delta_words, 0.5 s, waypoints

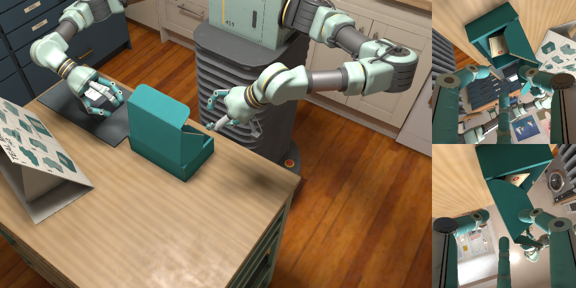R -318 852 865, 76 55 -34, 65 -64 41, 50, tips 0 -33 147, 29 16 146, -28 17 147. L -7 792 749, -60 75 26, -45 -5 -89, 50, tips 0 33 147, 28 -16 147, -29 -16 147. Base. Camera 1031, -1 77 64, 100 1 0

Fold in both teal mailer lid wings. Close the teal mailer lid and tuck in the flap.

R right 8 near 6 tipaway 0 open 1t500500500i500500501m500500500 L left 20 down 30 near 50 tipaway 33 ccw 11 tipright 9 open 1i501500500m500500500 B500499500
